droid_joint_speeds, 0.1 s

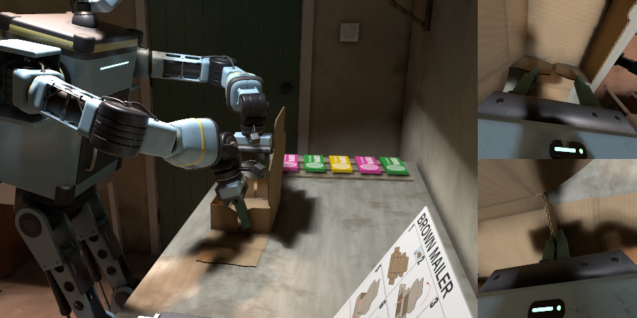R joints 94 31 -105 96 60 -65 73, 523 -136 34, 32 2 -95, 5 -100 0, 2. L joints 98 23 -98 87 84 -80 -23, 496 100 86, 0 2 -100, -100 -3 0, 71. Torso joints 490. Base. Camera 741 -1236 556, -20 93 -30, 98 21 0

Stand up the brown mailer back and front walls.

[0.00, 0.00, 0.00, -0.02, 0.01, 0.00, -0.02, 0.76, -0.04, 0.00, -0.02, 0.01, -0.04, 0.03, 0.02, 0.40, -0.001, 0.000, 0.000, 0.00]
